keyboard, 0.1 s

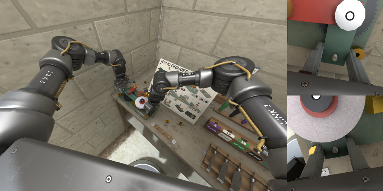R 42 566 355, -13 98 13, 68 -1 73, 40. L -161 567 547, 1 100 1, -69 1 -73, 40. Base. Camera 618, 0 76 65, 100 0 0

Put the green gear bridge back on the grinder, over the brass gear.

R> f3 z12 L> f4 w1 z12
